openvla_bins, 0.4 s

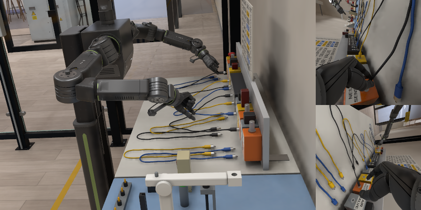R 126 36 1340, 72 66 22, 10 -41 90, 20, tips 13 17 105, 13 62 106, 5 37 62, -8 34 55, -18 32 50. L 339 -185 2118, 71 66 25, 0 -35 94, 0, tips 10 -29 105, 14 -43 106, 6 -38 55, -8 -36 48, -18 -34 44. Base. Camera 721, -10 -92 -38

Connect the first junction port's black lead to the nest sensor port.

128 128 128 128 128 128 62 128 128 128 128 128 128 128 128 128 128 128 128 128 128 128 129 128 127 128 128 128 0 128 128 128 128 128 128 128 128 128 128 128 128 128 128 128 128 128 128
